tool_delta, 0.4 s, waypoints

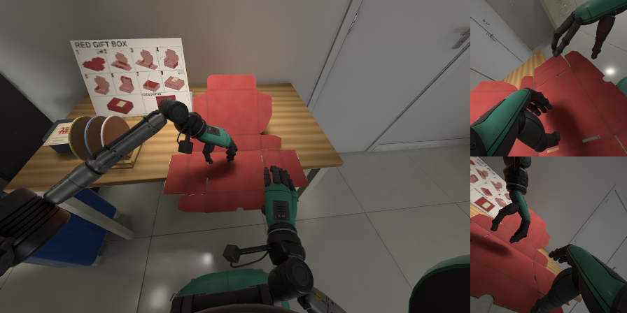R 101 421 221, 6 75 66, 5 -66 75, 96, tips 15 -12 123, 21 104 125, 4 106 126, -12 106 122, -28 103 103. L -42 432 338, -3 100 -1, -97 -3 -24, 47, tips 14 -16 124, 21 -78 125, 4 -78 125, -12 -79 122, -28 -81 109. Base. Camera 1245, 2 77 63, 100 -2 0

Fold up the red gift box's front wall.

R504484489491500499500t500500500i500502500m500500500l500502499 L499480506500499515501t500500500i500500500m500500500r500500500l500500500 B500500500
